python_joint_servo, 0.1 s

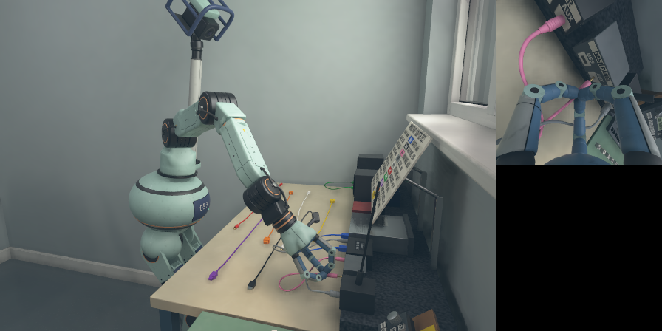R joints 41 62 65 -111 -31 144, 619 -431 45, 66 -2 -75, 36 -87 34, 1, tips 0 -9 133, 4 3 131, -9 6 134. Torso joints 286. Base. Camera 692 -1206 487, -32 92 -21, 95 32 -3
arm.servo_j([0.720, 1.081, 1.140, -1.939, -0.538, 2.522])
arm.gripper.move(0.001)
arm.move_thumb(0.000, -0.009, 0.133)
arm.move_index(0.004, 0.003, 0.131)
arm.move_middle(-0.009, 0.006, 0.134)
torso.move(0.286)
base.move(0.000, 0.000, 0.000)

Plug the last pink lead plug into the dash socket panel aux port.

arm.servo_j([0.720, 1.090, 1.125, -1.948, -0.540, 2.531])
arm.gripper.move(0.000)
arm.move_thumb(0.000, -0.003, 0.129)
arm.move_index(-0.001, 0.000, 0.127)
arm.move_middle(0.000, 0.000, 0.127)
